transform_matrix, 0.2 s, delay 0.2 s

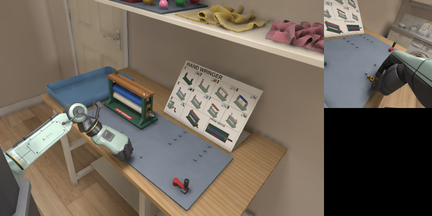R 211 -386 30, 18 -25 -95, -72 -69 5, 8, tips 20 37 148, 21 75 150, 8 52 89, -13 49 80. Base. Camera -455 -267 713, 77 -32 -56, -34 -94 6
matrix: 0.670 -0.720 0.183 0.211 -0.675 -0.693 -0.254 -0.386 0.309 0.047 -0.950 0.030; gripper: 0.008; thumb: 0.020 0.037 0.148; index: 0.021 0.075 0.150; middle: 0.008 0.052 0.089; ring: -0.013 0.049 0.080
base: 0.000 0.000 0.000

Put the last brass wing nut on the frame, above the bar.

gripper: 0.000; thumb: 0.020 0.044 0.149; index: 0.021 0.070 0.150
